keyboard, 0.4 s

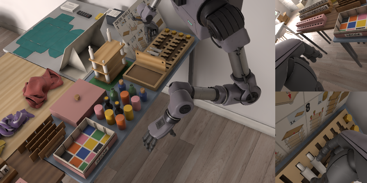R -39 1260 1572, -4 86 -52, 42 48 77, 21, tips 15 21 124, 23 71 126, 5 43 74, -11 40 66, -27 38 60. L -7 1055 671, 8 100 -5, 97 -7 23, 96, tips 15 12 123, 26 -105 124, 5 -106 125, -16 -106 122, -40 -102 103. Base. Camera 1377, -7 75 66, 100 9 0

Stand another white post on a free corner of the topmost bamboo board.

R> d43 f27 s7 i13 e5 l14
